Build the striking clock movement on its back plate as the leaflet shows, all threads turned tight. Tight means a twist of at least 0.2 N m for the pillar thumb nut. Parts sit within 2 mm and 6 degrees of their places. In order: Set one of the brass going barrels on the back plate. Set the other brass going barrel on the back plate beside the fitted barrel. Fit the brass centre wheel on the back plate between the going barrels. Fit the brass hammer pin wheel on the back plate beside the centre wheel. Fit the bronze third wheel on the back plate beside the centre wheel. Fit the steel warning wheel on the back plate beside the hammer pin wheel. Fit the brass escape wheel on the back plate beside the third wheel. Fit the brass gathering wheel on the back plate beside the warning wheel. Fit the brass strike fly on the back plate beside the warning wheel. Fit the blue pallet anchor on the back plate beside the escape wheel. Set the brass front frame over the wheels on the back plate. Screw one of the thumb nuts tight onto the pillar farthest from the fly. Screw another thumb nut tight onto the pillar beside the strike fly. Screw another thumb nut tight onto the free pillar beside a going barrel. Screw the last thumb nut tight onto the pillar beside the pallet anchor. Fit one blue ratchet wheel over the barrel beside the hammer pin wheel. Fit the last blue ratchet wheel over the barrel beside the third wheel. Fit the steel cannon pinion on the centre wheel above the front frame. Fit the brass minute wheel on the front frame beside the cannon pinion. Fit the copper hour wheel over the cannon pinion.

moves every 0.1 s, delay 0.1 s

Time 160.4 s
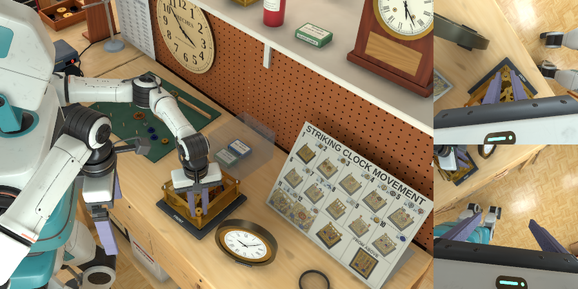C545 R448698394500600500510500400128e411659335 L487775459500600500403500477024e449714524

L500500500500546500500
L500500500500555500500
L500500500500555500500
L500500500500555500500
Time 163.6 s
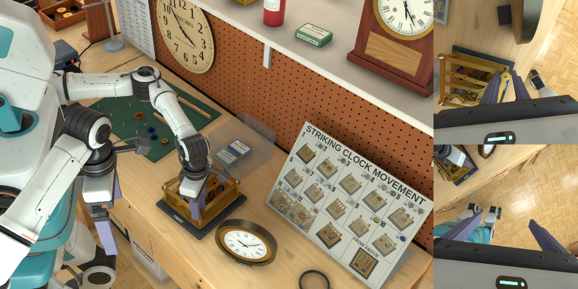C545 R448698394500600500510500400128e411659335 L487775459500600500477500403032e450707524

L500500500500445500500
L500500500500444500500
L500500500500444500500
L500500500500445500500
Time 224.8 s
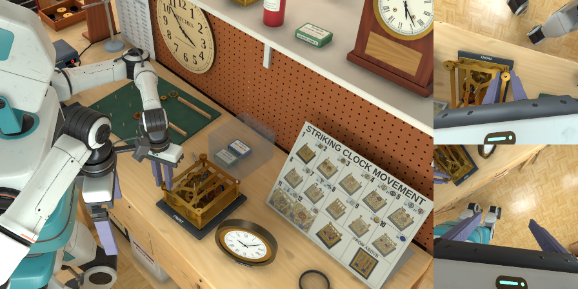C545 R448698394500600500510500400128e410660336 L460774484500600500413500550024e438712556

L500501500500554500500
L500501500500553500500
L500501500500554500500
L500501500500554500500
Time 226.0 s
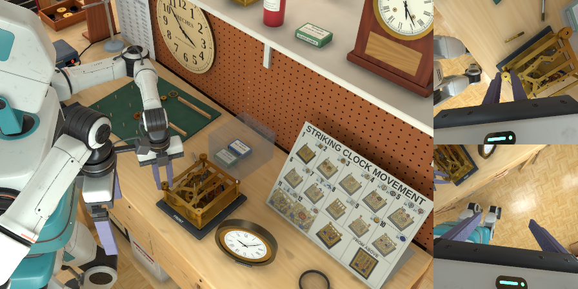C545 R448698394500600500510500400128e410660336 L460774484500600500598500521024e438710556

L500501500501554500500
L500501500500554500500
L500501500500554501500e500495501
L500501500500554501500
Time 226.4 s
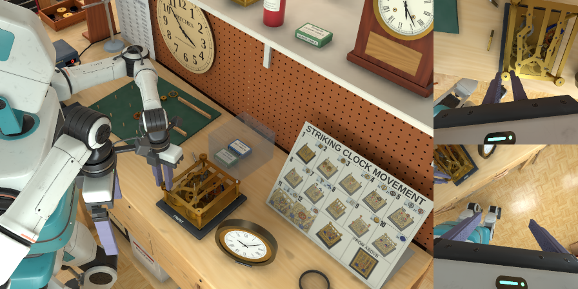C545 R448698394500600500510500400128e410660336 L460774484500600500583500444024e438709556

L500501500500553500500
L500501500500553500500
L500501500500554500500
L500501500500553500500
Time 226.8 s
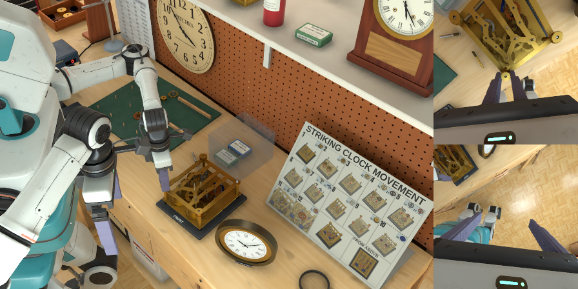C545 R448698394500600500510500400128e410660336 L460774484500600500518500402024e438708556

L500501500500553500500
L500501500500553500510
L500501500500554500508
L500501500500546500500
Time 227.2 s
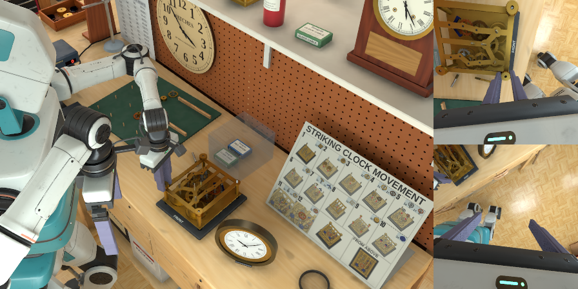C545 R448698394500600500510500400128e410660336 L460775484500600500442500419024e438708556

L500499500500508500500e500496500
L500498500501467500500
L500499500501448500500
L500500500500445500500
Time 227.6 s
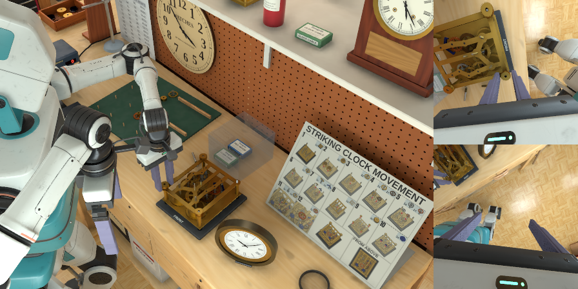C545 R448698394500600500510500400128e410660335 L460774484500600500430500428032e438707556

L501499500500445499500
L500500500500444499500
L500500500500444500500
L500500500500445500500e500498501
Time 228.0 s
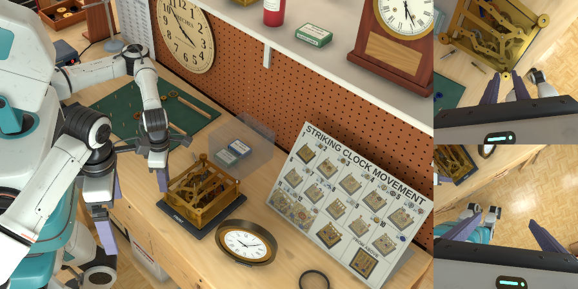C545 R448698394500600500510500400128e410660335 L460774484500600500506500400032e438708556

L500500500500445500500
L500500500500445500500
L500500500499445500500
L500500500500444500500
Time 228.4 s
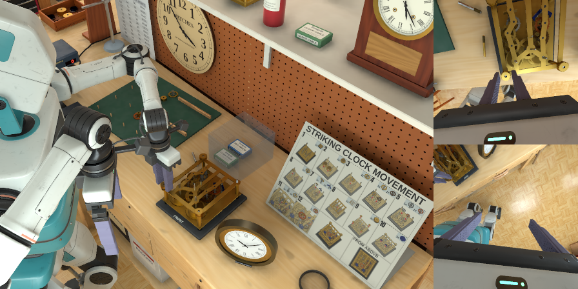C545 R448698394500600500510500400128e410660336 L460774484500600501578500437032e438708556

L500500500500444500500
L500500500500445499500
L500500500500445499500
L500500500500445500500
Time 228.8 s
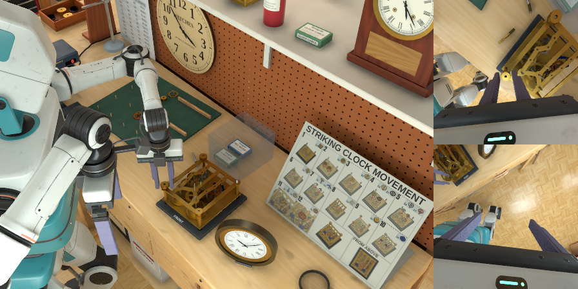C545 R448698394500600500510500400128e410660336 L460774484500600500599500516032e438709556

L500500500500445500500
L500500500500444500500
L500500500500444500500e500498500
L500500500500445500500
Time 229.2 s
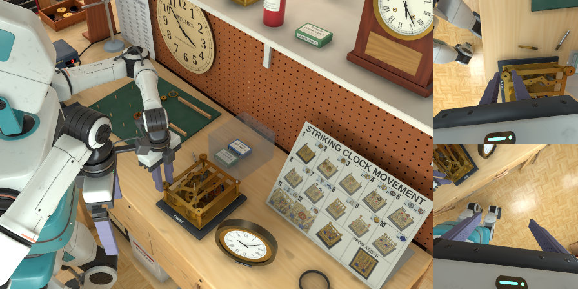C545 R448698394500600500510500400128e410660336 L460774484500600500555500584032e438710556

L500500500500445499500
L500501500500445499500
L500500500500445500500
L500500500500444501500
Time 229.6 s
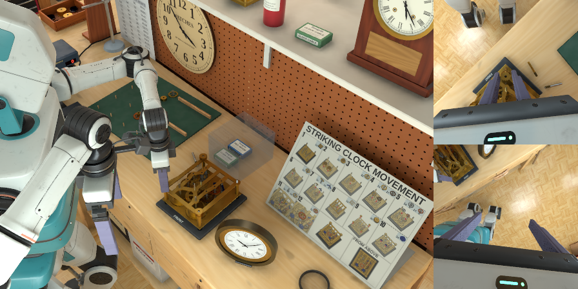C545 R448698394500600500510500400128e410660336 L460774484501600500475500597032e438710556

L500500500500444500500
L500500500500445500486
L500500500500445500500
L500500500500448500500
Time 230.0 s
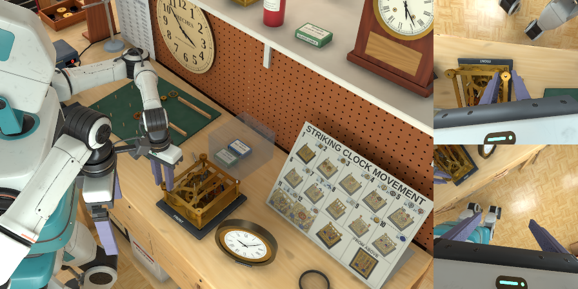C545 R448698394500600500510500400128e410660336 L460774484500600500412500547032e438712556

L500500500500468500500
L500500500500489500500
hold
hold
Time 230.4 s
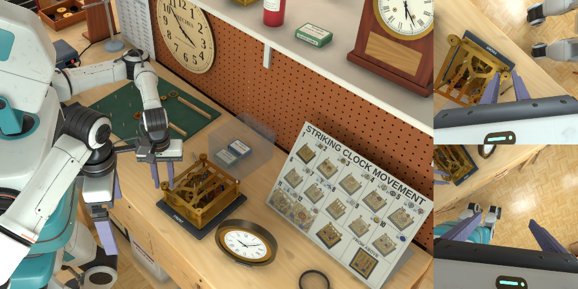C545 R448698394500600500510500400128e410660336 L460774484500600500400500499032e437713556

hold
hold
L500500499500523500491e501494499
L500500499500546500500
L500500500500555500500
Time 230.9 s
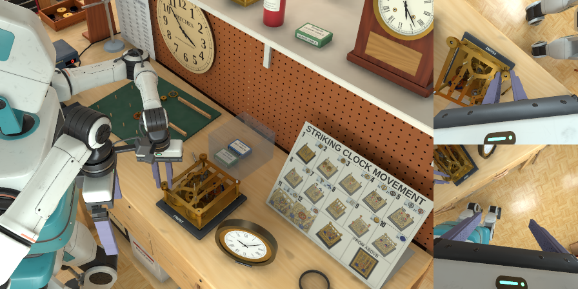C545 R448698394500600500510500400128e410660336 L460774484500600500401500512024e438712556

L500500500500555500500
L500500500500555500500
L499500500500556500500
L499500500500556500500
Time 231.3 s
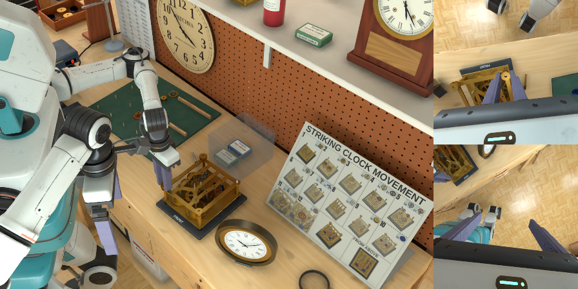C545 R448698394500600500510500400128e410660336 L460774484500600500441500581024e438711556

L499500500500555500500
L499500500500555501500
L499500500500556501500
L499500500500556500500
